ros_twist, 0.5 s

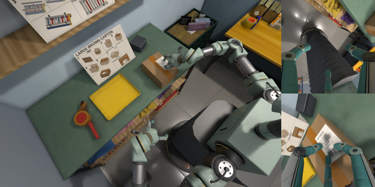R 633 -138 956, 62 6 -78, -78 -7 -62, 36, tips 0 -26 147, 22 14 147, -23 13 147. L 332 291 985, 0 -47 -88, 86 -44 24, 104, tips 0 60 147, 52 -30 147, -52 -30 147. Base. Camera 291 396 1782, 33 -24 -91, -68 -73 -5

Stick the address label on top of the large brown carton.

right_twist: {linear: {x: -0.002, y: 0.000, z: -0.015}, angular: {x: 0.00, y: 0.00, z: 0.00}}
right_gripper: {position: 0.036}
right_thumb: {thumb_x: 0.000, thumb_y: 0.000, thumb_z: 0.000}
right_index: {index_x: 0.000, index_y: -0.002, index_z: 0.000}
right_middle: {middle_x: 0.002, middle_y: 0.001, middle_z: 0.000}
left_twist: {linear: {x: 0.000, y: 0.000, z: 0.000}, angular: {x: 0.00, y: 0.00, z: 0.00}}
left_gripper: {position: 0.104}
left_thumb: {thumb_x: 0.000, thumb_y: 0.000, thumb_z: 0.000}
left_index: {index_x: 0.000, index_y: 0.000, index_z: 0.000}
left_middle: {middle_x: 0.000, middle_y: 0.000, middle_z: 0.000}
cmd_vel: {linear: {x: 0.000, y: 0.000}, angular: {z: 0.000}}
